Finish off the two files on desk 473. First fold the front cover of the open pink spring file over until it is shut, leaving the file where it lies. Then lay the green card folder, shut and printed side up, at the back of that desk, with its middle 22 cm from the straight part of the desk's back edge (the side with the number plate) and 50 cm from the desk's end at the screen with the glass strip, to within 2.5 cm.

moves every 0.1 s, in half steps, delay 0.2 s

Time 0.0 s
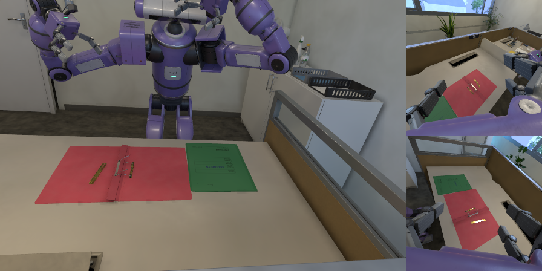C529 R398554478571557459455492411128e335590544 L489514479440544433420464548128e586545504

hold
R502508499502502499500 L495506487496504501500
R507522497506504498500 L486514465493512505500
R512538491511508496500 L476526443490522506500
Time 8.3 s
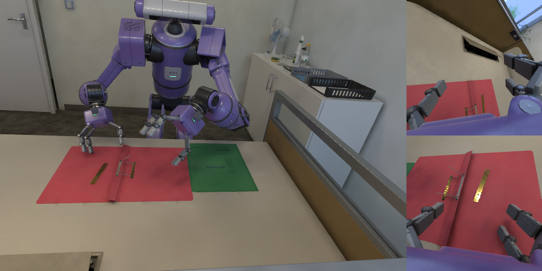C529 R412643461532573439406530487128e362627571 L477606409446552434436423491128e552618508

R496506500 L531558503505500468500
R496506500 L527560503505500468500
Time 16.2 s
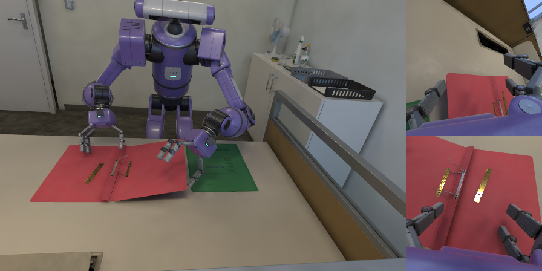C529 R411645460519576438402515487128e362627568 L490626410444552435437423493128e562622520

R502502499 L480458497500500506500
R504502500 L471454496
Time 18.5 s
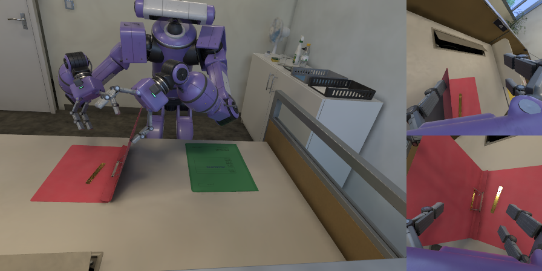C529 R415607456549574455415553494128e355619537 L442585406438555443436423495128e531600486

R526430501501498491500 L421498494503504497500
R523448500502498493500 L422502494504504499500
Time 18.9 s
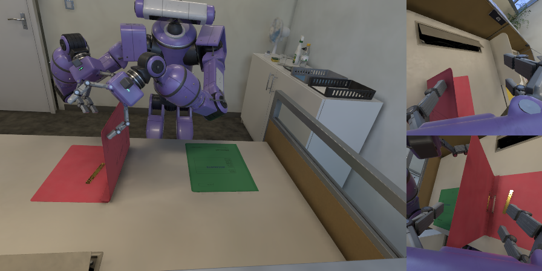C529 R421589457557571458420560494128e351609526 L424583404438558447434425495128e518593481

R478510498 L491506510500508506500
R460520496 L538500526497512514500
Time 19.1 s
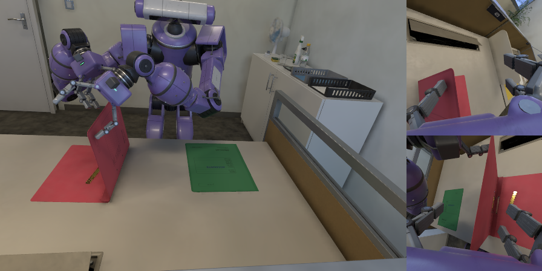C529 R423585457558570458421561494128e350606523 L416584403438559448433426495128e511591480

R444530494 L573502538493516522500
R431542494 L585504548492520524500
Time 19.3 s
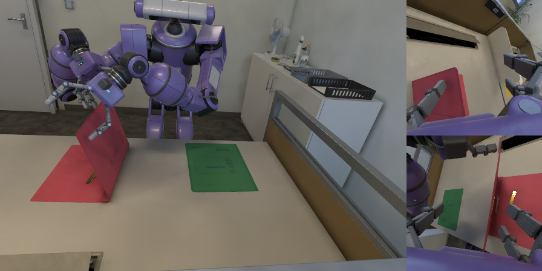C529 R420586456558570458421562494128e350607525 L414585404436558450434425496128e511591480

R425552495499500503500 L590508555492520524500
R427560494500500504500e507528551 L587512559490520523500
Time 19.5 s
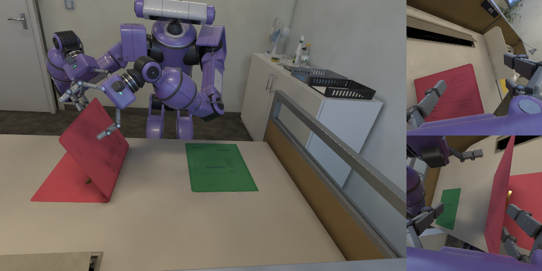C529 R414589456558570458422562494128e350610530 L421585408429552453440420502128e519598484

R431568493500500506500 L586520561489520521500
R437576492500500506500 L584526562489518517500
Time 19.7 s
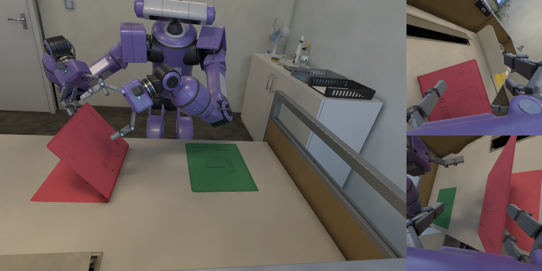C529 R406595455558570458421562493128e350613536 L431585414421544457448415508128e529606490

R444580494499502509500 L578534562487514511500
R452582497499502509500 L575540561485512506500
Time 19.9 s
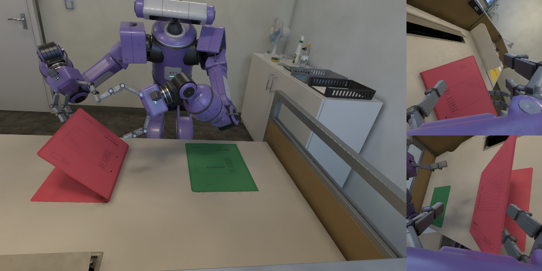C529 R398603455557571459421560493128e351616542 L441587421415535461456412516128e538614497

R461582498499502509500e516520537 L574550559485508499500
R467580498500502511500e518520530 L572556558486502492500
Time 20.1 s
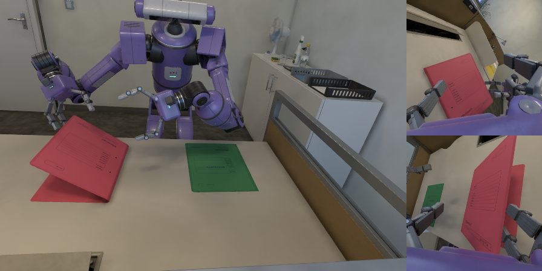C529 R392611454555572458419558493128e352618547 L449591428412530464461411522128e546620506

R475574497500500511500 L572560554486498486500
R482568498499500509500 L573564549488496479500
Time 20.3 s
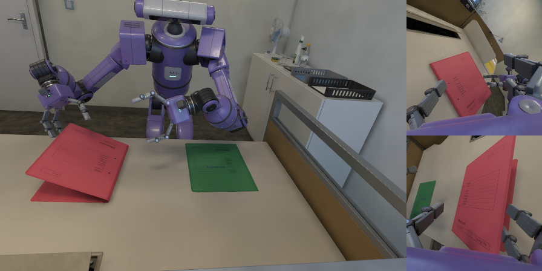C529 R387621454553573458417556493128e354620551 L457596434410527465462412529128e553624515

R489556500499502509500 L575564544488494475500
R492546501499502509500 L576564541489492472500
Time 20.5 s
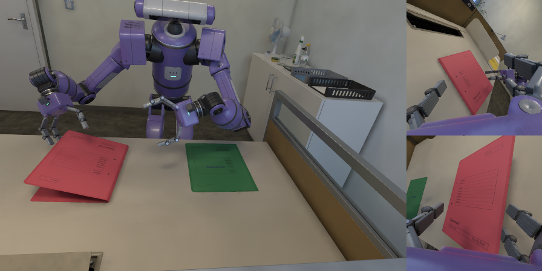C529 R384629453551575458415553492128e355622554 L465603440412530462457416533128e559626525

R496534500498500516500 L578564536488490470500e549494576
R500526500499500524500 L581562533490490468500e545490573
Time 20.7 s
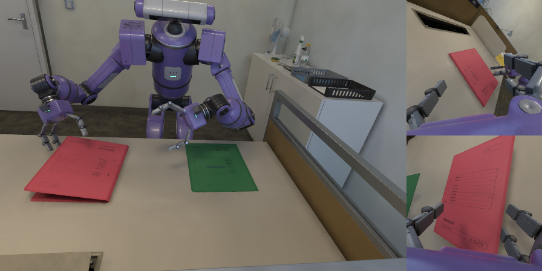C529 R383636453548577458414550493128e356623557 L473610445416536459449422536128e566626533

R502518499498500529500 L582560530491488467500
R503516501497502527500 L584558528493488466500
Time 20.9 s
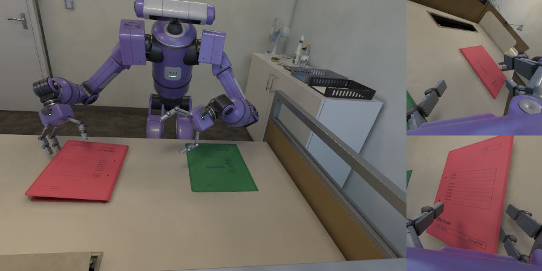C529 R382640453544579457411545492128e357623558 L482617449423543453439430537128e572626542

R503514501498500522500 L583556526493488466500
R500510500499500520500 L586552522493488466500
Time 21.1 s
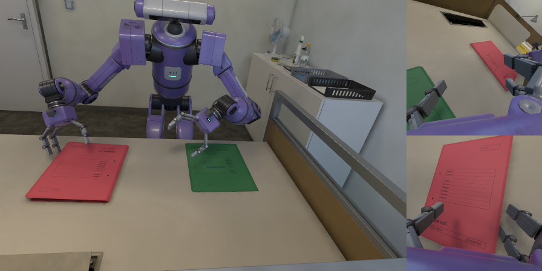C529 R382642453535583457407535492128e356623558 L491623452431550448429440536128e577624550

R497508499499500515500e500502496 L588550522495488465500
R496506500499500509500 L588550522495488465500
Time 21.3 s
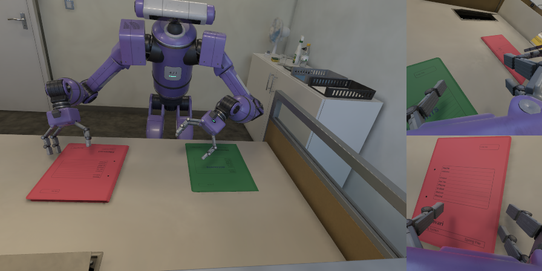C529 R383644454528585456404527492128e355622559 L501630455440557444420451535128e581622557

R491502499 L583546519497490469500
R487494501 L573538517498490473500
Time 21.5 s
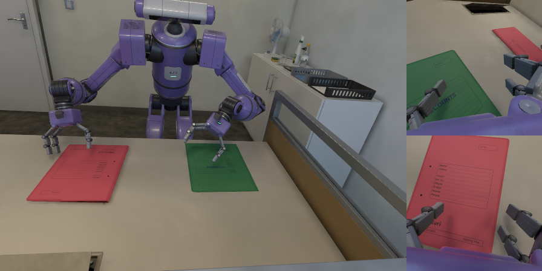C529 R382645453522587455402520492128e355622558 L510635458451563440413462532128e584620563

R484482504499502496500 L558530512498492477500
R483466511495502491500 L540520508498494484500
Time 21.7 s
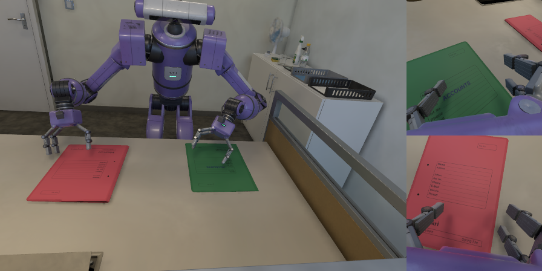C529 R381645453521587455402519492128e355622558 L520640460461567437408474529128e586617569

R485444521490502487500 L521510505
R486428529489504483500 L505502502501498497500
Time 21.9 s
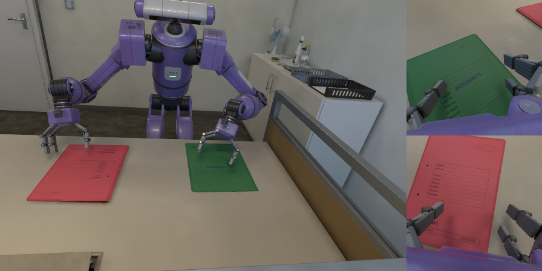C529 R380643454521586455402520492128e355621559 L527644461469570435405482526128e587616573

R491420531488506481500
R496420529488504479500e508504525
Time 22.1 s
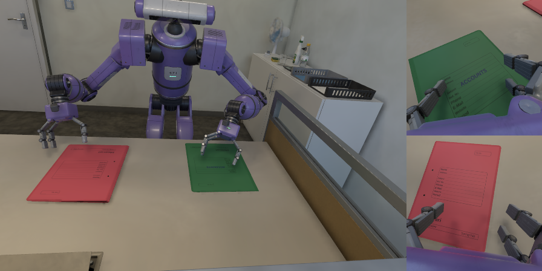C529 R378637456525584451403525492128e354621562 L529645462472570434404486525128e588616575

R497434525491504482500
R496450519492502486500
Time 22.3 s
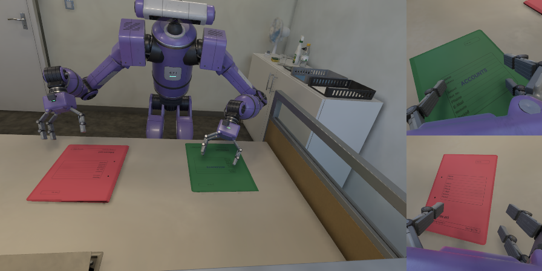C529 R377628459530579447405531493128e354620566 L529645462473571435404486525128e587616574

R497472510
R499492503499500498500
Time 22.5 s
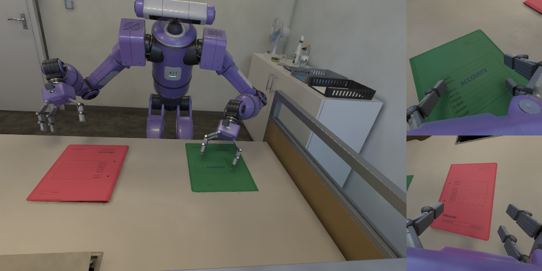C529 R376620463534575443407537493128e355620568 L529645462473571435404486525128e587616574

hold
hold
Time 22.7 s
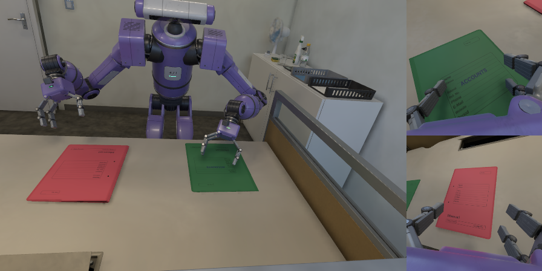C529 R376617464537573442409540492128e355620569 L529645462473571435404486525128e587616574

R500500500 L500512500
L498524501
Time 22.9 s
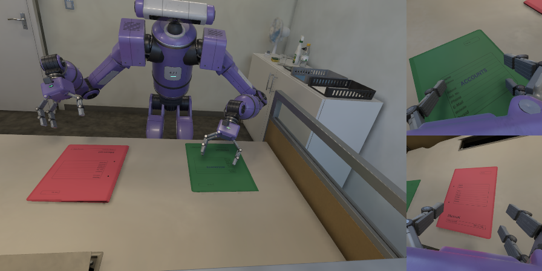C529 R376617464537573442409540493128e354620569 L529645462473571435404486525128e587616574

L498524501
L500518500
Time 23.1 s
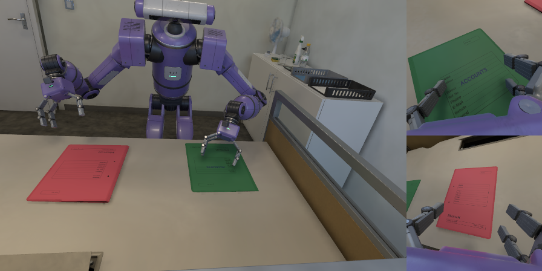C529 R376617464537573442409540493128e354620569 L529647462473571435404486525128e587616575

L499510496
L496508489
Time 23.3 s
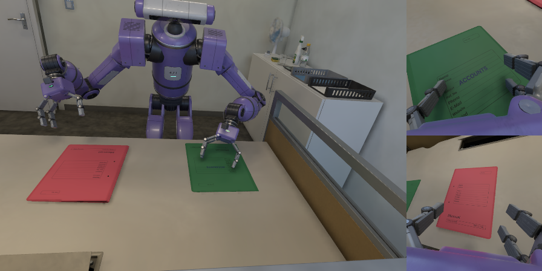C529 R376617464537573442409540493128e354620569 L529649462473571435404486525128e586617575

L490508474500500500500
L483508457498500501500
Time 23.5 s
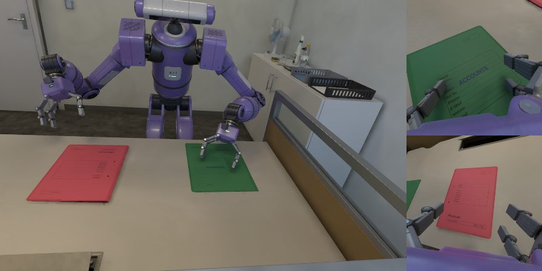C529 R376617464537573442409540493128e354620569 L529649462473571435404486525128e586618575

L477508440496500501500
L471508425496500501500e475522430
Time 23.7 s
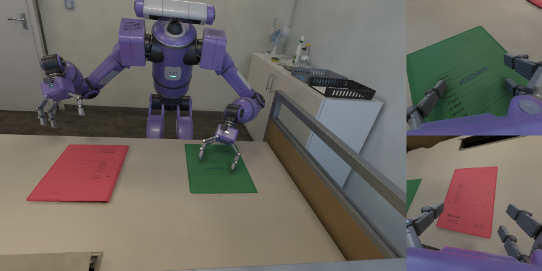C529 R376617464537573442409540493128e354620569 L528649458473570434404486525128e585619573

L469508413496500501500
L463508405496500501500
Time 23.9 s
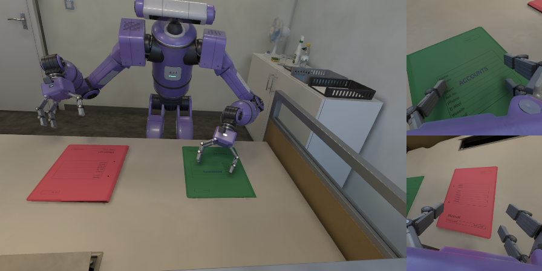C529 R376617464537573442409540493128e354620569 L525649451472569433404486525128e583621567

L460508402494498502500
L462508403494498502500
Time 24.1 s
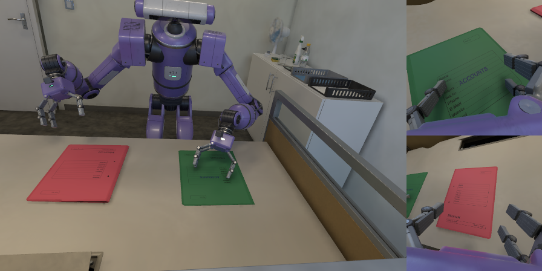C529 R376617464537573442409540493128e355620569 L521649441472568432404486525128e580623558

L462508403494500502500
L462508401494500502500
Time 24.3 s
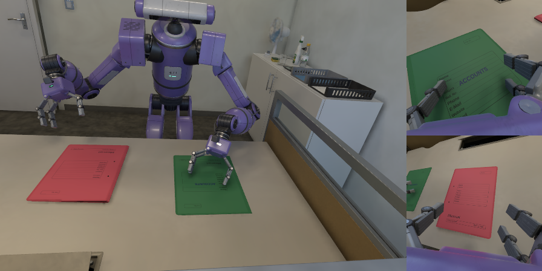C529 R376617464537573442409540493128e355620569 L517649430472567431404486525128e574626548

L462508401494498502500
L462508403
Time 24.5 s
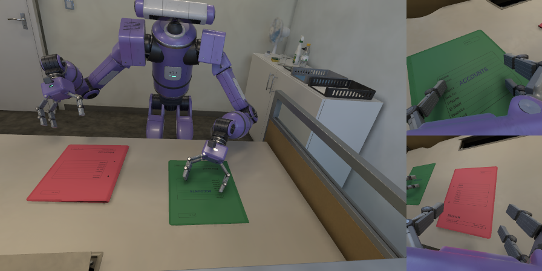C529 R376617464537573442409540493128e355620569 L512649420471565430404485526128e569627539

L461508404496500501500
L462508403494498502500
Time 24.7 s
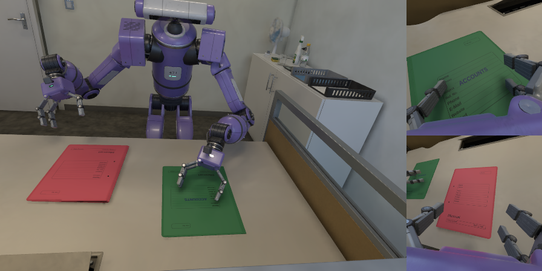C529 R376617464537573442409540493128e355620569 L508649409471564428404485525128e563627530

L462508403494498502500
L461508404494498502500
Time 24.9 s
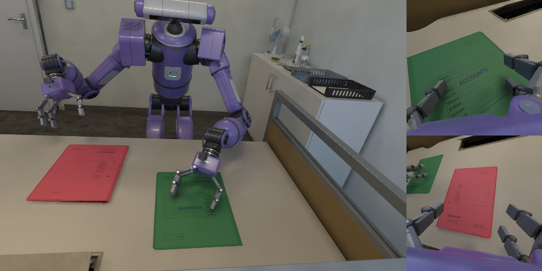C529 R376617464537573442409540493128e355620569 L504649398471563428405485525128e557625521

L461508404494500502500
L461508406494500502500
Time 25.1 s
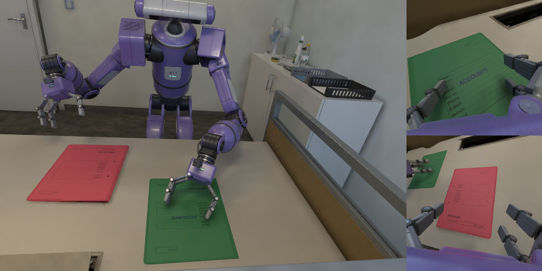C529 R376617464537573442409540493128e354620569 L500649388471561426404484525128e551623513

L467508414494498502500
L473508429
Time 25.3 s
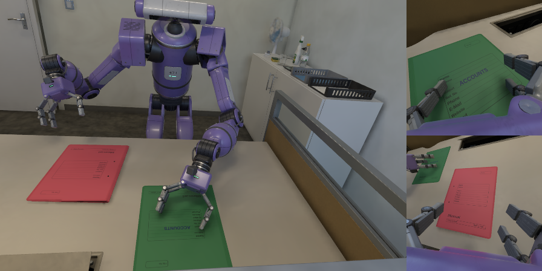C529 R376617464537573442409540493128e355620569 L495649377470559425405484526128e544619505

L482508449498498501500
L489508466
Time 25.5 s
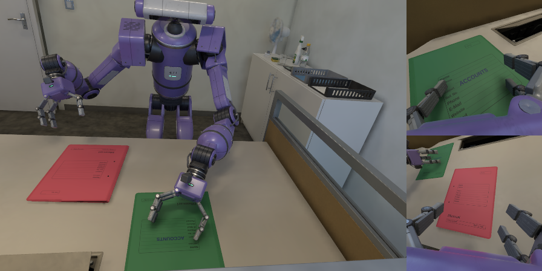C529 R376617464537573442409540493128e355620569 L492649368470557424405484525128e537614497

L494508483
hold
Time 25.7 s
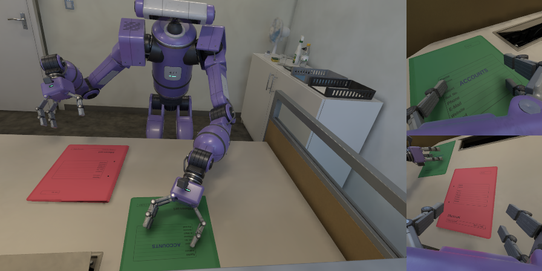C529 R376617464537573442409540493128e355620569 L490649363470557424405484525128e532609492

hold
L501492504
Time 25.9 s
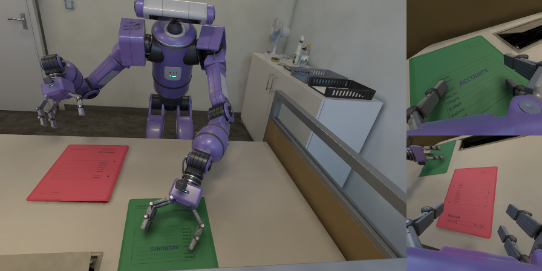C529 R376617464537573442409540493128e355620569 L489649362470557423405484525128e530607490

L504472511
L513446529498500501500
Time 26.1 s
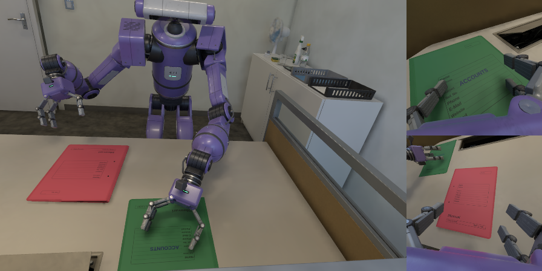C529 R376617464537573442409540493128e355620569 L489648362470557423405484525128e530607490

L521430548
L524428562
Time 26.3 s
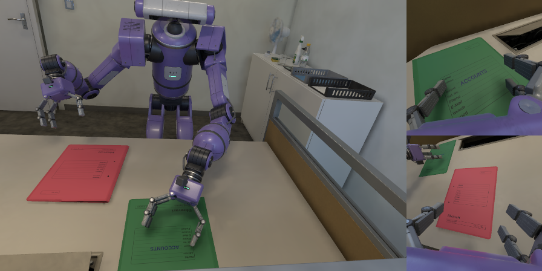C529 R376617464537573442409540493128e355620569 L490644364470557423405484525128e532608491

L523432564
L521444554
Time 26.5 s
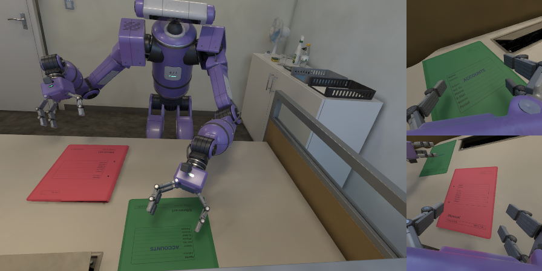C529 R376617464537573442409540493128e355620569 L492636370470556423405484525128e538611495

L515456539
L508474521
